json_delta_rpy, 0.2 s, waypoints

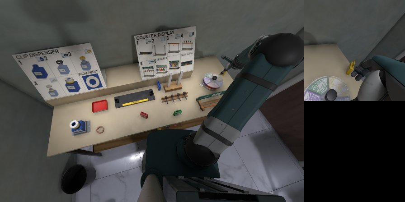R 609 -319 168, 11 15 -98, 69 -72 -3, 60, tips 15 9 124, 23 84 125, 6 84 125. Base. Head 2 62. Camera 4 176 804, 47 2 -88, 4 -100 0

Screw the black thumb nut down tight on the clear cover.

{"arm": {"position": {"x": -19.2, "y": -18.8, "z": 16.0}, "rotation": {"roll": -2.6, "pitch": 9.1, "yaw": 9.3}, "thumb": {"thumb_x": 0.0, "thumb_y": -0.1, "thumb_z": 0.0}, "index": {"index_x": 0.0, "index_y": 0.1, "index_z": 0.0}, "middle": {"middle_x": 0.0, "middle_y": 0.4, "middle_z": 0.0}}, "base": {"forward": -0.1, "left": 0.0, "turn_left": 0.0}, "head": {"pan": 0.0, "tilt": -0.8}}
